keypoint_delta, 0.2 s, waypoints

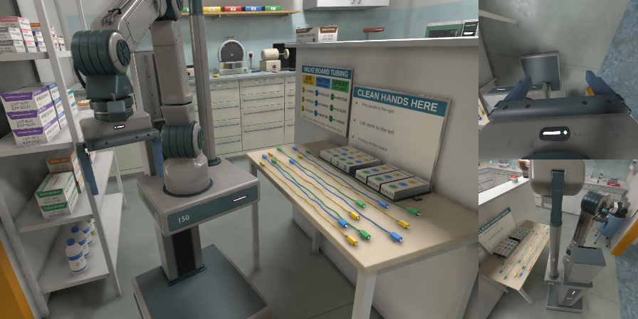R -223 228 494, 0 100 0, -85 0 -53, 110. Base. Camera 1193, -2 37 93, 100 5 0

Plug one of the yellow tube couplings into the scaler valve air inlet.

R500520500 B500500500
